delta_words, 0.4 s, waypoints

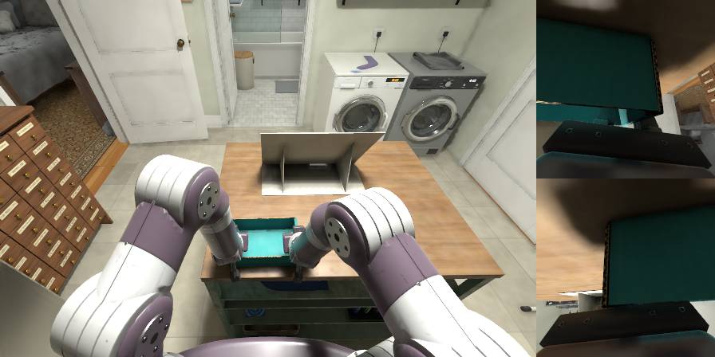R 93 681 434, 3 75 66, -100 7 -4, 16. L -113 676 428, -8 78 62, -100 -7 -4, 29. Base. Camera 1567, 0 69 72, 100 0 0

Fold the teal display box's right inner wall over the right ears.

R right 3 down 8 tipaway 1 tipright 1 close 6 L left 5 down 1 ccw 1 tipleft 1 close 29 B500500501
